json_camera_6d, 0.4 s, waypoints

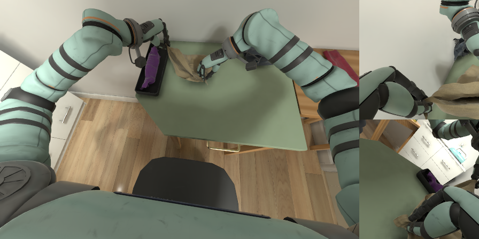R 100 -168 476, -6 34 94, -100 3 -8, 0, tips 13 31 105, 18 42 105, 4 44 105. L -45 -258 411, 33 -1 94, -59 78 21, 0, tips 13 -32 106, 17 -43 106, 3 -40 106. Base. Camera 1203, -4 -33 -94
{"right": {"position": [0.100, -0.168, 0.476], "rotation": [0.050, 0.939, -0.340, -0.997, 0.025, -0.075], "gripper": 0.000, "thumb": [0.013, 0.031, 0.105], "index": [0.018, 0.042, 0.105], "middle": [0.004, 0.044, 0.105]}, "left": {"position": [-0.045, -0.258, 0.411], "rotation": [0.736, 0.627, -0.257, -0.589, 0.779, 0.214], "gripper": 0.000, "thumb": [0.013, -0.032, 0.106], "index": [0.017, -0.043, 0.106], "middle": [0.003, -0.040, 0.106]}, "base": [0.000, 0.000, 0.000]}

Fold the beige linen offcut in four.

{"right": {"position": [0.108, -0.175, 0.460], "rotation": [0.010, 0.941, -0.339, -0.995, -0.025, -0.100], "gripper": 0.000, "thumb": [0.014, 0.046, 0.100], "index": [0.017, 0.034, 0.102], "middle": [0.003, 0.042, 0.104]}, "left": {"position": [-0.045, -0.258, 0.412], "rotation": [0.736, 0.627, -0.256, -0.589, 0.779, 0.214], "gripper": 0.000, "thumb": [0.014, -0.049, 0.099], "index": [0.017, -0.033, 0.102], "middle": [0.004, -0.034, 0.103]}, "base": [0.000, 0.000, 0.000]}
